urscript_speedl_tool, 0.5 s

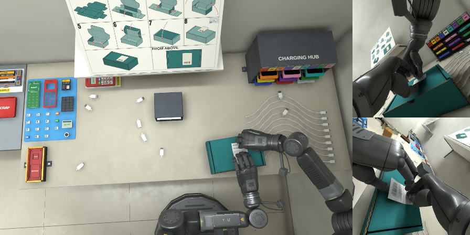R 266 1086 125, -21 98 4, -96 -22 18, 0, tips 13 47 122, 21 51 126, 4 50 124, -13 50 121, -28 53 110. L 266 1067 74, -13 66 74, 11 76 -65, 31, tips 15 -21 123, 21 -67 126, 4 -67 125, -12 -67 121, -28 -67 109. Base. Camera 1984, 0 98 22, 100 0 0

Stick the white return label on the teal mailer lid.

speedl(in_tool([0.000, 0.000, 0.000, 0.00, 0.00, 0.00]), a=5) # right
rq_move(255) # right
set_thumb([0.003, 0.009, -0.005]) # right
set_index([0.000, -0.004, -0.002]) # right
set_middle([0.001, -0.002, 0.000]) # right
set_ring([0.000, 0.000, 0.000]) # right
set_little([0.000, 0.000, 0.000]) # right
speedl(in_tool([0.000, 0.000, 0.000, 0.00, 0.00, 0.00]), a=5) # left
rq_move(173) # left
set_thumb([0.000, -0.007, 0.003]) # left
set_index([0.000, 0.000, 0.000]) # left
set_middle([0.000, 0.000, 0.000]) # left
set_ring([0.000, 0.000, 0.000]) # left
set_little([0.000, -0.003, 0.000]) # left
set_base([0.000, 0.000, 0.000])
